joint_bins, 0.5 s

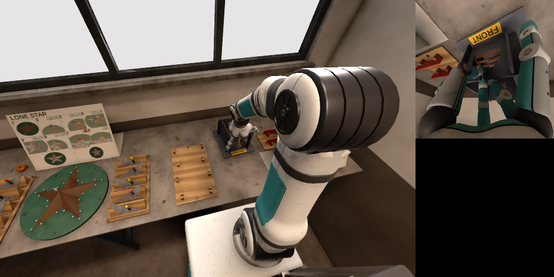R joints 10 6 129 -22 30 -5, 511 -125 130, 26 -23 -94, 95 24 20, 0, tips 0 -12 145, 93 -31 144, 4 2 149, -6 1 149, -89 -29 145. Torso joints 628. Base. Camera 17 169 750, 63 -15 -76, -23 -97 0

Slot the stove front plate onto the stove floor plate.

128 129 128 127 127 129 8 128 113 138 128 128 128 144 148 142 111 147 143 128 128 128 128 128 128 128
